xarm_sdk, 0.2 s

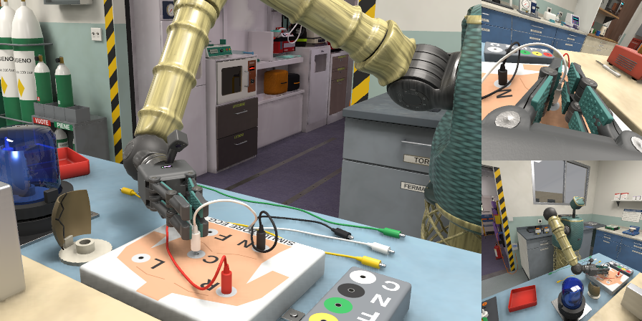R 808 -305 92, 49 87 -9, 87 -49 0, 12. Base. Camera 1273 105 360, -78 -55 -29, -58 82 0
arm.set_servo_cartesian([807.8, -305.0, 92.4, 179.8, -85.1, 60.6])
arm.set_gripper_position(88)
base.move(0.0, 0.0, 0.0)

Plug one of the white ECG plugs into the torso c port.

arm.set_servo_cartesian([807.3, -304.7, 84.1, 181.1, -85.0, 59.3])
arm.set_gripper_position(0)
